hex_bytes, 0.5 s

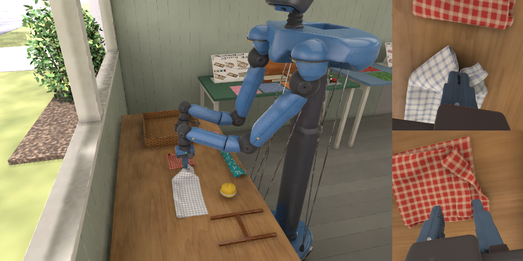R -103 838 1394, -12 99 -12, -22 9 97, 40. L -74 858 1188, -2 100 10, 98 0 19, 2. Base. Camera 929, -1 48 88, 100 2 0

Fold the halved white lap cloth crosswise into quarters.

80080080080080080093F6847EE6187F1A2D7E0F68800800800
